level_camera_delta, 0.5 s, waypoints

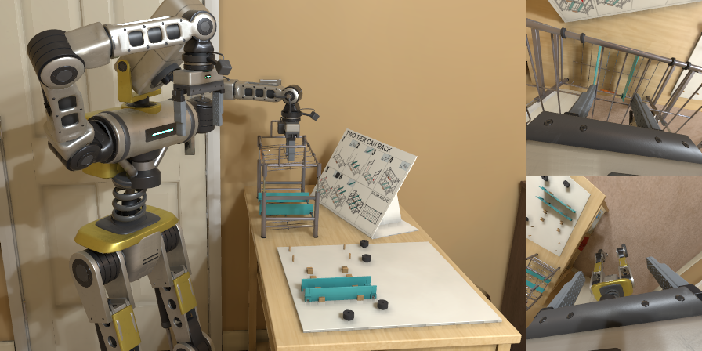R -133 266 1170, 0 100 0, -56 0 -83, 110. L 100 516 1825, 0 100 0, 6 0 -100, 62. Base. Camera 742, 0 31 95, 100 -1 0

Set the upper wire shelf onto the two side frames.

R500500500 L498506499500500497490 B500500500
